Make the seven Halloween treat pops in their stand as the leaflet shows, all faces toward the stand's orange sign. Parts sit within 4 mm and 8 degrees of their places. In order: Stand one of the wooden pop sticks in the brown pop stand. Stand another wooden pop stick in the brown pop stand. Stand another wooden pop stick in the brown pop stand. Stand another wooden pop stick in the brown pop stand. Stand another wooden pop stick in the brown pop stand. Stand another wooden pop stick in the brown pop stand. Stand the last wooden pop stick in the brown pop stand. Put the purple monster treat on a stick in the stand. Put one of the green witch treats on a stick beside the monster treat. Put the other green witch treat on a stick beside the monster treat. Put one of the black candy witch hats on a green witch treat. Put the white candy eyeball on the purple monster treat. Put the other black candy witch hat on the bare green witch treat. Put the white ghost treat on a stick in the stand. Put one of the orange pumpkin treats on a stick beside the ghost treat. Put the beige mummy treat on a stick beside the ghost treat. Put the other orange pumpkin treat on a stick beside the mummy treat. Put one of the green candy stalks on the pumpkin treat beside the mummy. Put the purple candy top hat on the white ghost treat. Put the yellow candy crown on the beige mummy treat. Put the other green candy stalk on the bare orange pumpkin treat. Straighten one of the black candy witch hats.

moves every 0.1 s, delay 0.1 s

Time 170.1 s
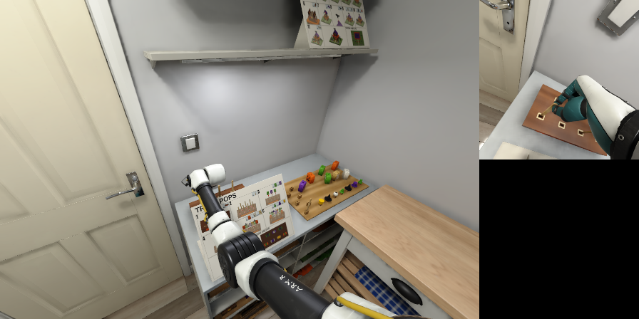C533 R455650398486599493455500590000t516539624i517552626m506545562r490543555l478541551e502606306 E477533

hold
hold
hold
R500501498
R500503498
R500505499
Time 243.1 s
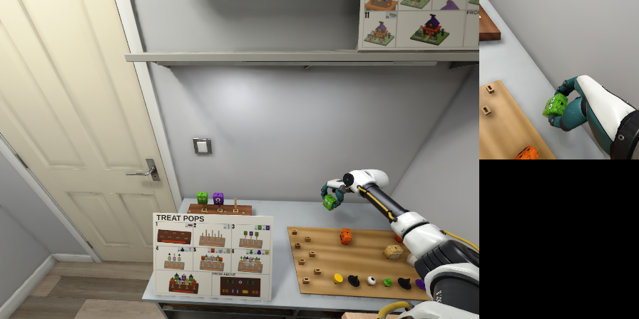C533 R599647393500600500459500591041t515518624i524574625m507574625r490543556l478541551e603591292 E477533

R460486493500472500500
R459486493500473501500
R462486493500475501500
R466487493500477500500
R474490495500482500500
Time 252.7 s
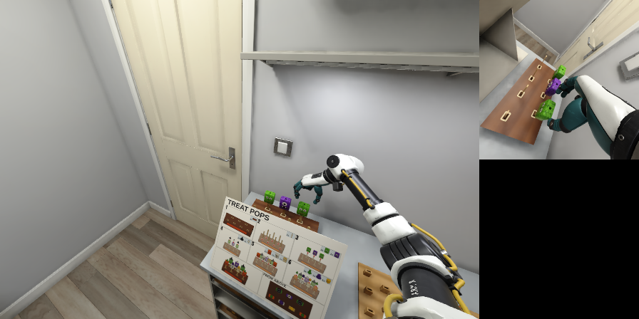C533 R572640389500600500413500550058t515510625i524584625m506584626r490540566l478538559e594597300 E477533

B500500470
B500500460
B500500450
B500500442
B500500435
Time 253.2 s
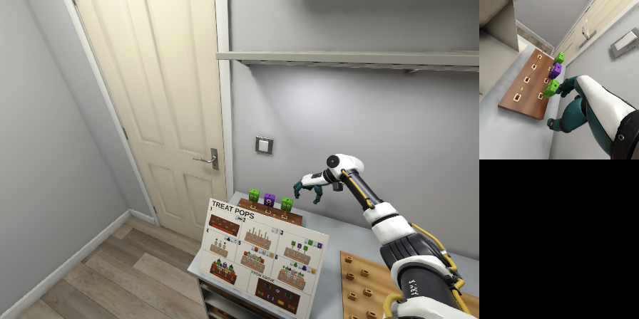C533 R572640389500600500413500550058t515510625i524584625m506584626r490540566l478538559e594597300 E477533

B500500429
B500500425
B500500422
B500500419
B500500420
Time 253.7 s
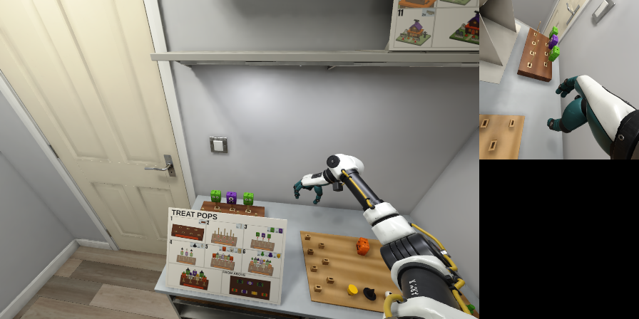C533 R572640389500600500413500550058t515510625i524584625m506584626r490540566l478538559e593597300 E477533

B500500422
B500500424
B500500428
B500500433
B500500440
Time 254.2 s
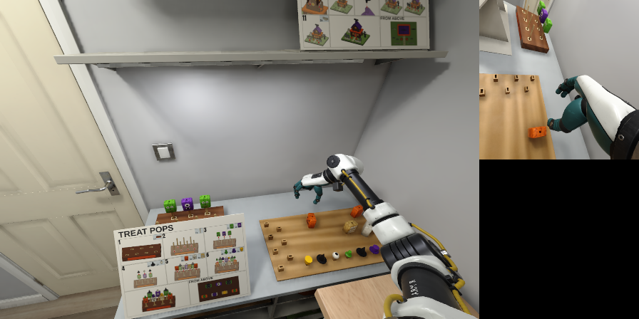C533 R572640389500600500413500550058t515510625i524584625m506584626r490540566l478538559e593597300 E477533

B500500447
B500500456
B500500466
B500500476
B500500487
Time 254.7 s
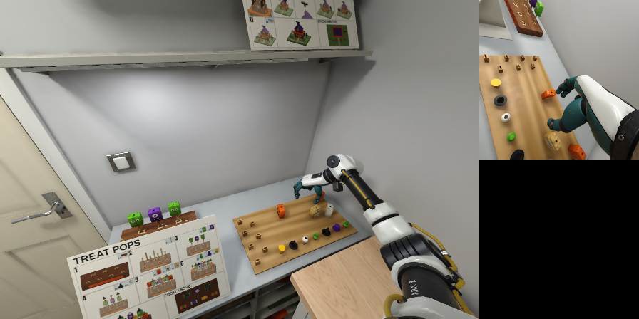C533 R572640389500600500413500550058t515510625i524584625m506584626r490540566l478538559e593597300 E477533

hold
hold
hold
hold
hold
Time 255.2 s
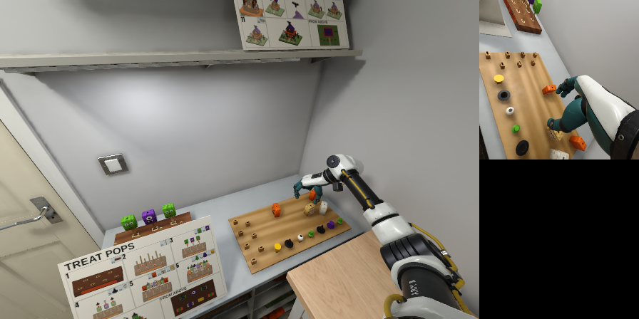C533 R572640389500600500413500550058t515510625i524584625m506584626r490540566l478538559e594597300 E477533

R494505492500502500500t500505500i500495500m500495500
R489512484500504500500t500512500i500488500m500488500
R483520475500506500500i500488500m500488500
R479524470500508500500t500501500i500499500m500499500
R476529465500509500500t501505499i500498499m500497499r500500499l500501499
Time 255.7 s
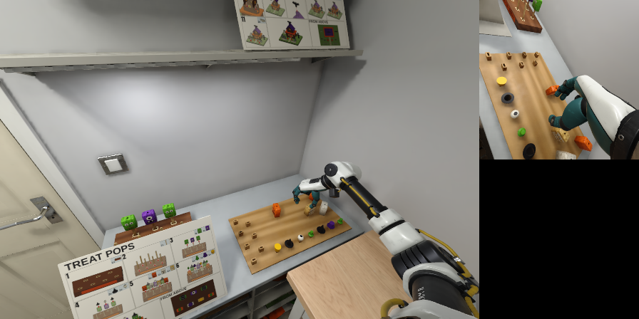C533 R568645384500600500416500554039t515520625i524573626m506573626r490540566l478538559e598597294 E477533

R474531463500510500500t500503500i500497500m500496500r500500501l500501500
R474530465500509500500t500504500i500495500m500495500r500500501
R476526470500508500500i500499500m500499500r500500501
R482520477501507500500t500507499i500497500m500497499r500500498l501500499
R487515483501505500500t500501500i500499500m501500500r500500499l501500500
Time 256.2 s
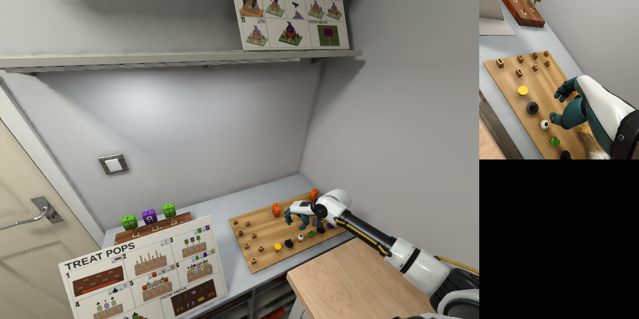C533 R556661367500600500426500567031t515524624i524570625m506570625r490540566l478539559e605601278 E477533

R492508490500503500500
R496503496i500501500m500501500r500500501
hold
hold
hold
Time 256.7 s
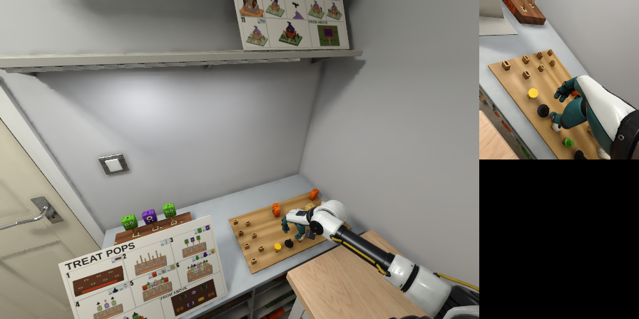C533 R554664363500600500429500570030t515525624i524569625m506569625r490540566l479539559e605603275 E477533

R499498499
hold
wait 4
R499499501
hold
hold
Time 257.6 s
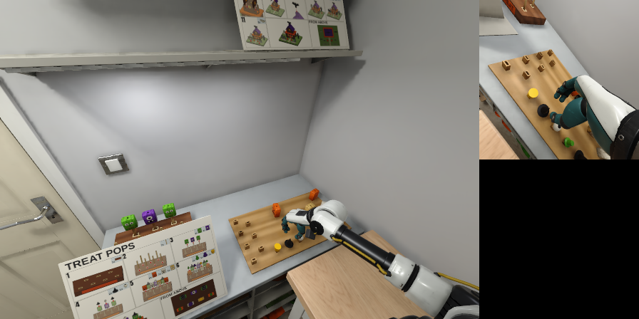C533 R554664363500600500429500570030t515525624i524569625m506569625r490540566l479539559e605603276 E477533

hold
R499510501
R498520501
R498527501
R498526501
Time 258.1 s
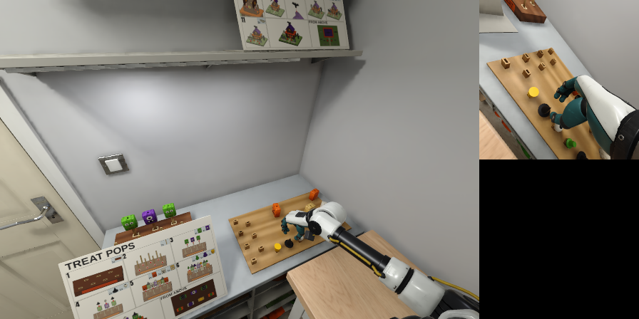C533 R554668364500600500429500570030t515525624i524569625m506569625r490540566l479539559e601608275 E477533

R499523500
R499518499
R499510499
hold
hold
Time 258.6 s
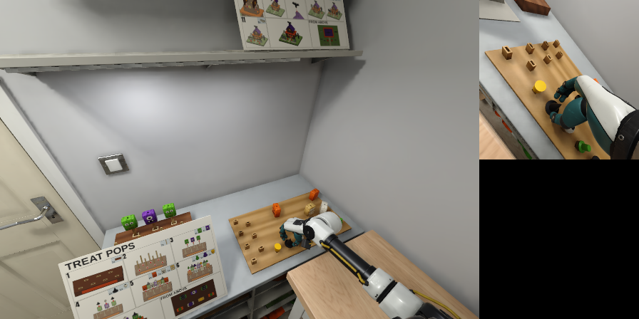C533 R553679364500600500429500570030t515525624i524569625m506569625r490540566l479539559e594616273 E477533

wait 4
Rt500505500i500495500m500496500
hold
Rt500505500i500495500m500496500
Rt500504500i500495500m500496500
Rt500504500i500495500m500496500
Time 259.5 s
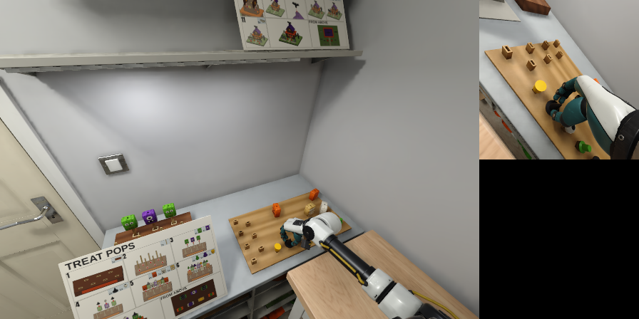C533 R553679364500600500429500570020t515530624i524564625m506565625r490540566l479539559e594617273 E477533

Rt500504500i500495500m500496500
Rt500502500i500495500m500495500
Rt500499500i500495500m500495500
Ri500494500m500495500
Ri500499500m500495500
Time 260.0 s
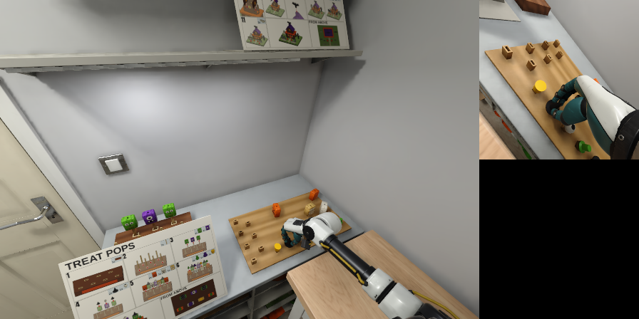C533 R553679364500600500429500570011t515531625i524557626m506558625r490540566l479539559e594616273 E477533

Rm500495500
Rm500495500
Rt500507499i499496499m500499499r500500499
Rt500508498i499495499r500500497l500500498
Rm500499498
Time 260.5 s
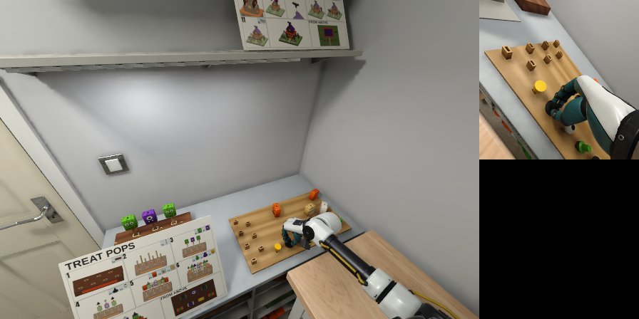C533 R553679364500600500429500570009t515531625i524555626m506554626r490540566l479539559e594616273 E477533

Rr500500497l500500497
Ri499496499m500497499
Rr500501498l500501498
hold
R499497500
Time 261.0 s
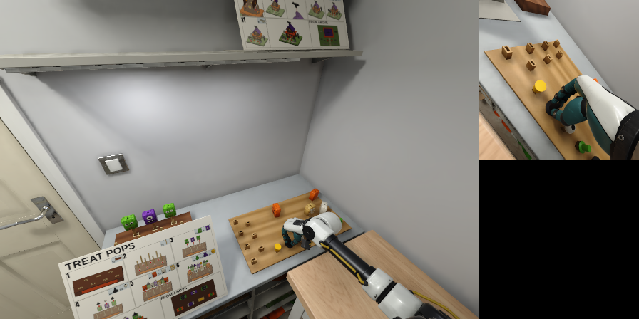C533 R553679364500600500429500570008t515532624i524555626m507555625r490541561l479540555e594616273 E477533

R499486500
R497473501
R485463504500499500500
R469462508
R452467515500498500500
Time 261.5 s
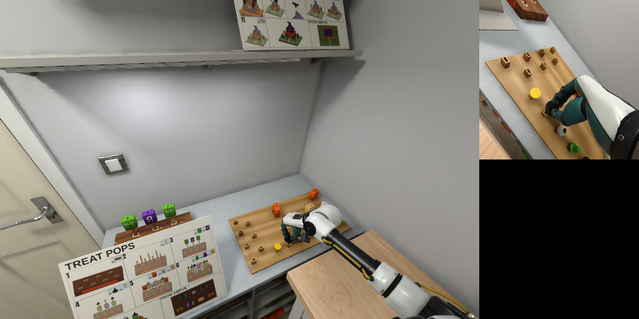C533 R550668365500600500428500570008t514532624i524555626m507555625r490541561l479541555e597612274 E477533

R442474519500498500500
R436477520500497500500
R436478520500497500500
R436478520500497500500
R436477520500497500500t502506499r499500499
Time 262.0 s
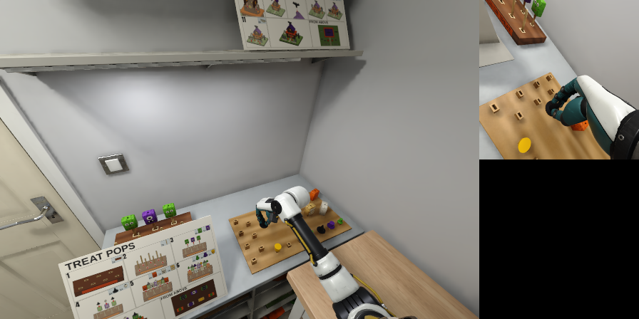C533 R522656374500600500425500567008t514532624i524555626m507555625r490541561l479541555e569628285 E477533

R436477519
R437477519500498499500
R437477518500497499500
R437477518501497500500
R437477518501498500500
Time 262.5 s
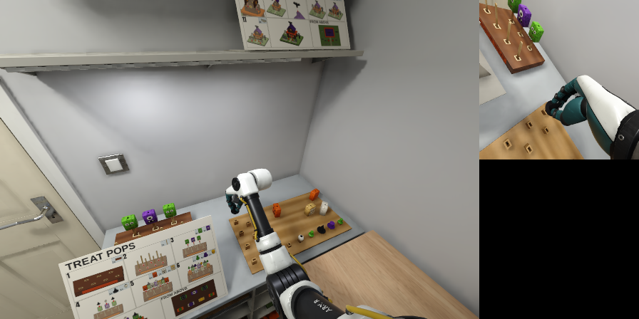C533 R491646383500600499422501563008t515532625i524555626m507554625r490541561l478541555e531626297 E477533

R437477519501498500500
R437477519501497500500
R438477518501497500500i499495498
R442479517501498500500r500501499
R448481515501498500500
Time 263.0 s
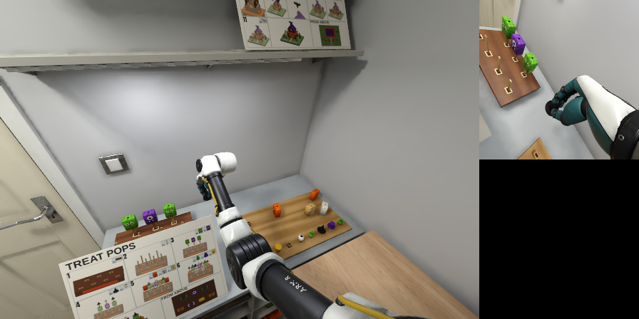C533 R461636393501600499420501559008t515532625i524555626m507554625r490541561l478541555e506609306 E477533

R459484512l500500499
R469487509
R483493504500500501500
hold
hold
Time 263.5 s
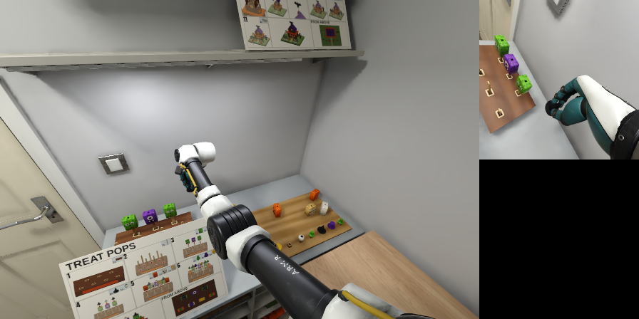C533 R445631397501600499418501558008t515532625i524554626m507554625r490542560l478541554e496589313 E477533

hold
hold
R499498498501500500500
B500501501
B501507510
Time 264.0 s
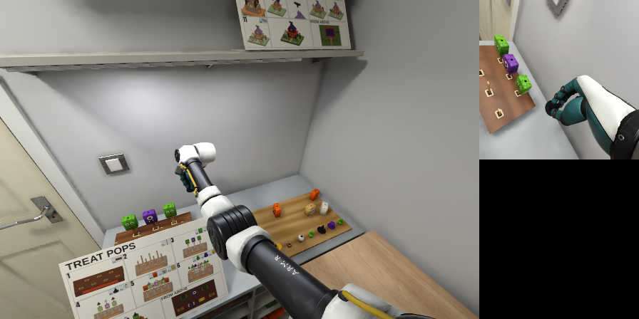C533 R445631397500600500418500558008t515532625i524554626m507554625r490542560l478541554e496590313 E477533

B502519527
R496499498 B503531544
B504539555
B504540558
B504537554
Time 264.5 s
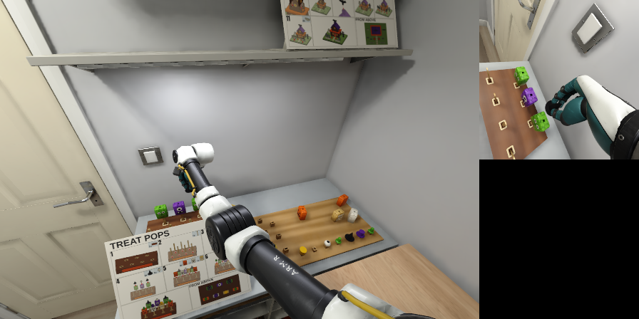C533 R443631397500600500418500558008t515532625i524554626m507554625r490542560l478541554e499589313 E477533

R507497499 B503529542
B502517524
hold
hold
hold
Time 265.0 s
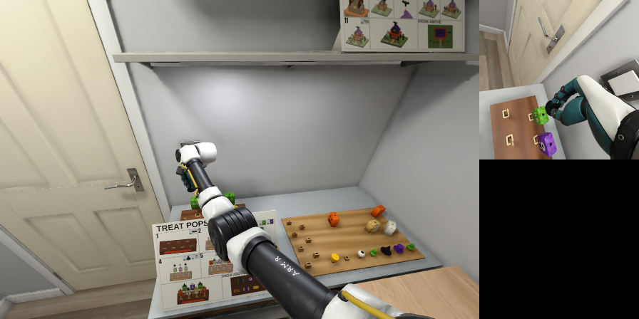C533 R446631398500600500419500558008t515532625i524554626m507554625r490542560l478541554e498591313 E477533

hold
hold
hold
hold
hold
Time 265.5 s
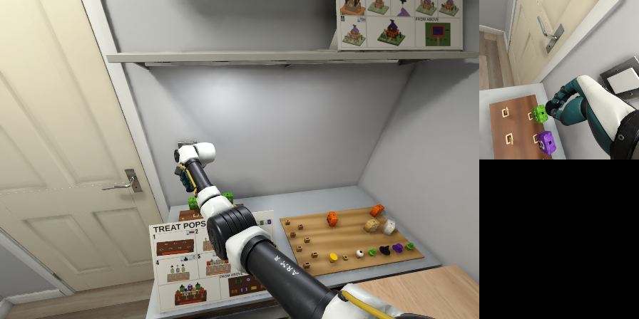C533 R444631397500600500418500558008t515532625i524554626m507554625r490542560l478541554e496590313 E477533

hold
hold
hold
hold
hold
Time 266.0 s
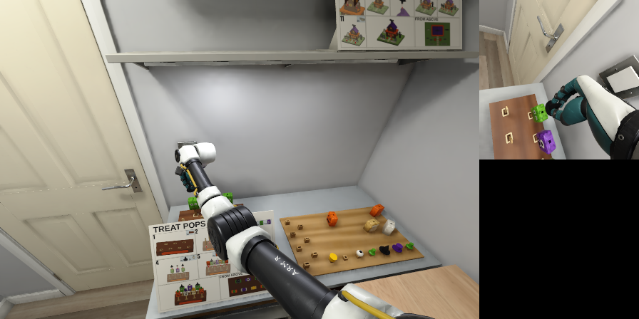C533 R445631398500600500418500558008t515532625i524554626m507554625r490542560l478541554e496590313 E477533

Rt500506499i499496499r500500501l501500501
hold
hold
R502509497502500503500
R503520496504500505500
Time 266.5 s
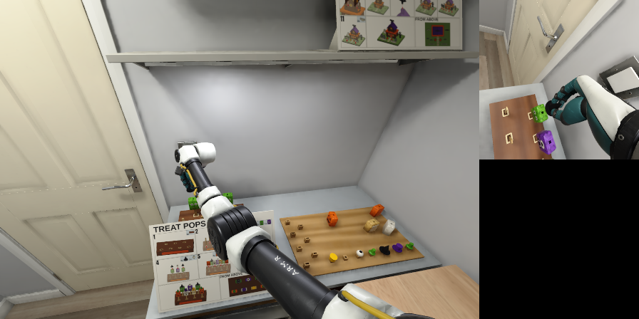C533 R445631398500600500418500558008t515532625i524555626m507554625r490542561l479541555e496590313 E477533

R504526496503500505500
R502520497502500503500
R501511498
hold
R499498499
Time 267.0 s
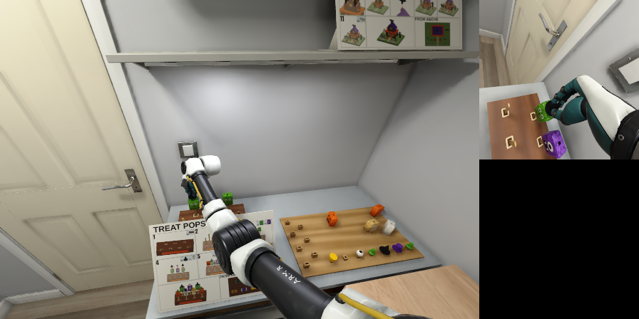C533 R446641397494600504419493558008t515532625i524555626m507554625r490542561l479541555e499599309 E477533

hold
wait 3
R500497497
hold
hold
hold
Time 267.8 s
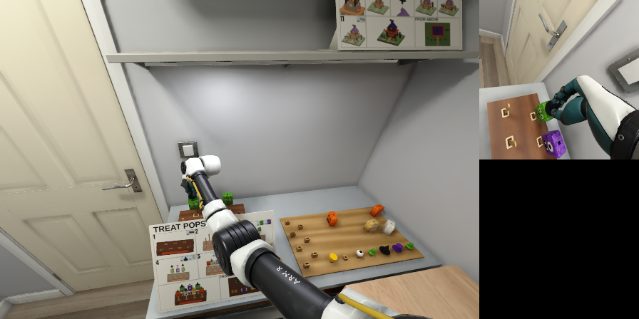C533 R446640397494600504419493558008t515532625i524555626m507554625r490542561l479541555e499599309 E477533

hold
R499501499
R499503500
R499504500
R499504499
R498503499
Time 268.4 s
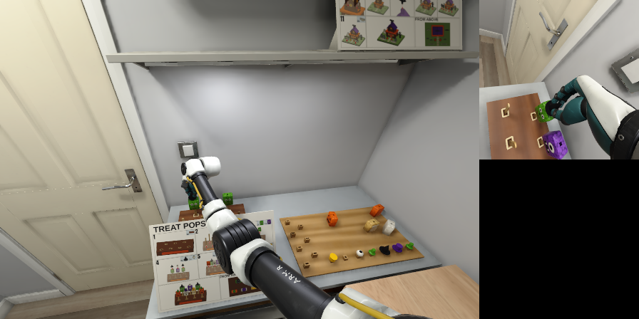C533 R445642397494600504419493558008t515532625i524555626m507554625r490542561l479541555e499598310 E477533

R498503498t502506498
R498503499
R498503498
R499502498
hold
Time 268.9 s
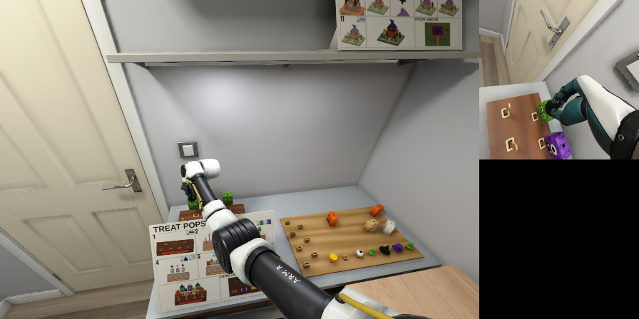C533 R445644397494600504419493558007t515532625i524555626m507554625r490542561l479541555e499598310 E477533

hold
hold
hold
Rt500503499i499497499m500499500
Rt500501500i500499500m500499500
Rt500498500i500502500m500502500
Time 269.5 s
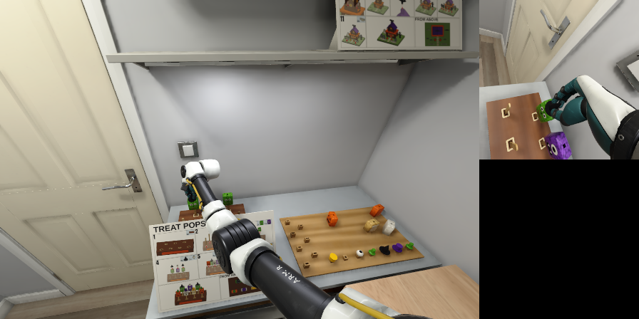C533 R445645397494600504419493558008t515531625i524555626m507554625r490542561l479541555e499598310 E477533

Rt500496500i500504500m500505500
Rt500491500i500512500m500513500r500500501l500500501
Rt500487499i499517499m500518500r500499503l500500502
Rt500493500i499514499
Rr500499503l500500502
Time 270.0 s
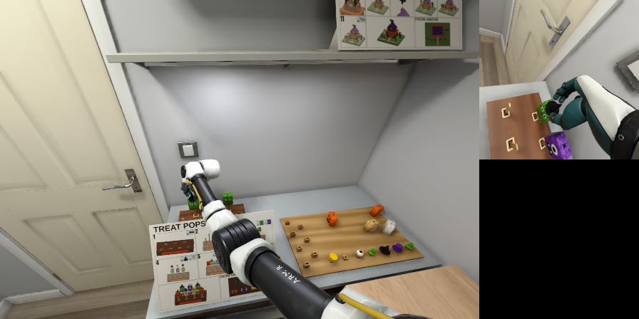C533 R445645397494600504419493558034t515520624i524569626m507569625r490541563l478540556e499598310 E477533

Rt500501500i500502500r500500502
Rr500500502
R500492499l500499501
R499480499
R499464499
R499450498l501500501
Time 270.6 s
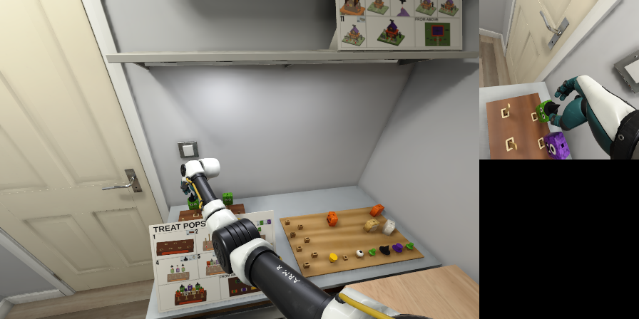C533 R445640397494600504419493558038t515520624i523573625m507574625r490540566l478540559e498597310 E477533

R500440498
R500433498l501500501
R505432498500503500500
R517438497499508500500
R532456495499514499500
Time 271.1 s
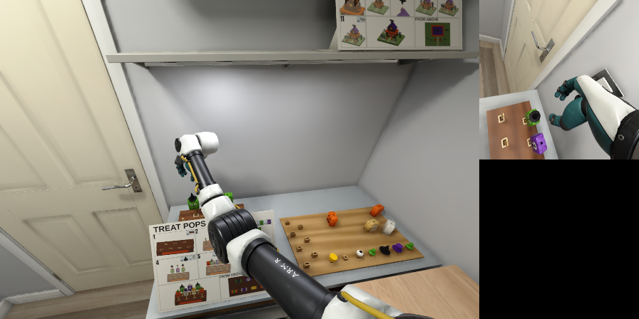C533 R445614397494600504419492559038t515520624i523573625m507574625r490540566l479540560e496591312 E477533

R548484495499521499500
R559509494498526499500
R564521494498529500500
R564524494498529499500
R564526493498529499500
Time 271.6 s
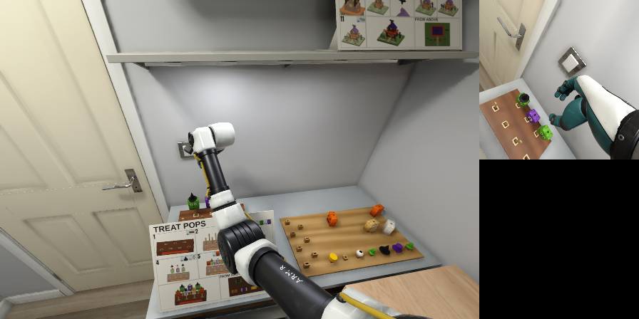C533 R468607396496600504445494583038t515520624i523573625m507574625r490540566l479540560e503602310 E477533

R563525493498528499500
R564526493498528499500
R564525493498529499500
R564525491498529499500
R563524489498528499500
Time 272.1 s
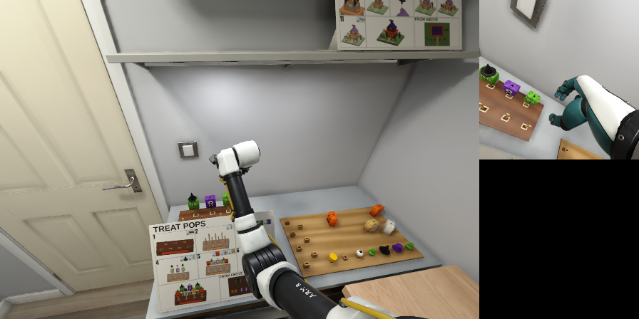C533 R500620393498600503490497599038t515520624i523573625m507574625r490540566l479540560e518617304 E477533

R562523487499528499500
R562523486499528499500
R561523484499528499500
R562523483499527499500
R562523482499527499500
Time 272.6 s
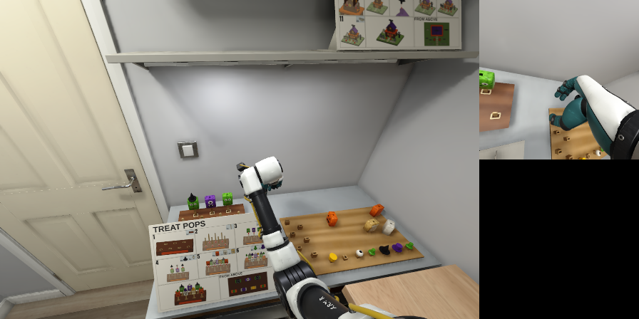C533 R531632388499600501538499593038t515520624i523573625m507574625r490540566l479540560e538626298 E477533

R561522480499527500500
R560522478499527500500
R559521477499527500500
R559521475500527499500
R559521474500526499500
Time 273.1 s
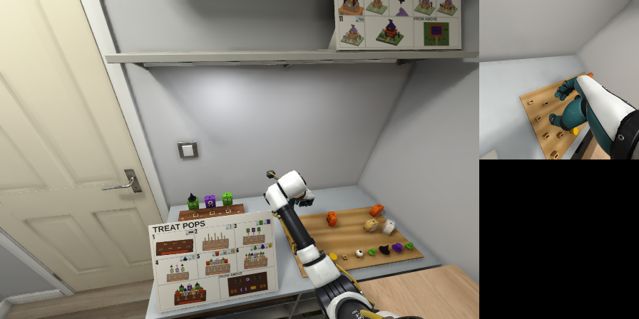C533 R561644379499600500575501566038t515520624i523573625m507574625r490540566l479540560e562627290 E477533

R559522473500526500500
R559521473500526500500
R558521473500526500500
R558521473499526500500
R558521473499526500500
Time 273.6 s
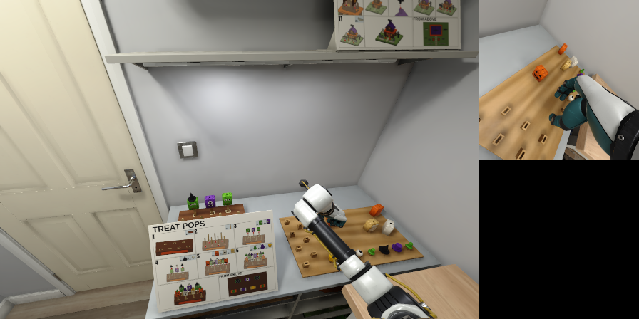C533 R593657365500600500597500523038t515520624i523573625m507574625r490540566l479540560e591616280 E477533

R556520474500526499500
R551518476500524499500
R544515479500520500500
R534511483500516500500
R523507489500511500500
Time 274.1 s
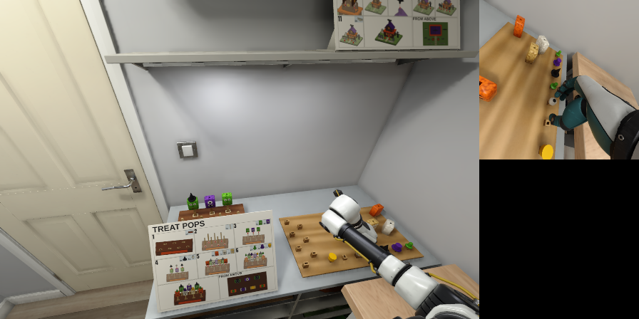C533 R619667354499600500599501484038t515520624i523573625m507574625r490540566l479540560e602605277 E477533

R511503494
hold
hold
hold
hold
hold
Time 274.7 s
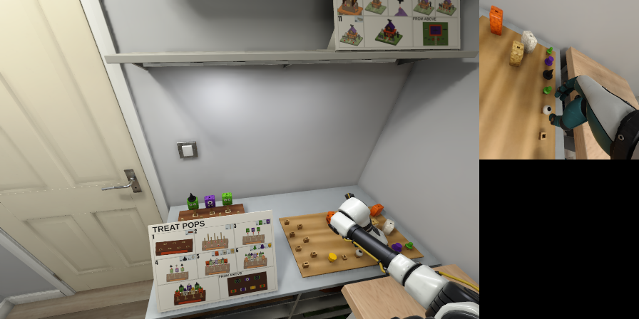C533 R624668352500600500597500477038t515520624i523573625m507574625r490540566l479540560e603604277 E477533

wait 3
R498498501
hold
hold
R499499499
hold
hold
R499506499
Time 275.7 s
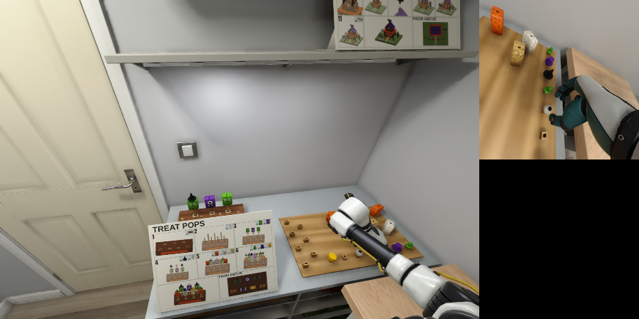C533 R623669352500600500597500477038t515520624i523573625m507574625r490540566l479540560e603605278 E477533

R499515498
R499521498
R499520499
R499517500500500499500
R499513500
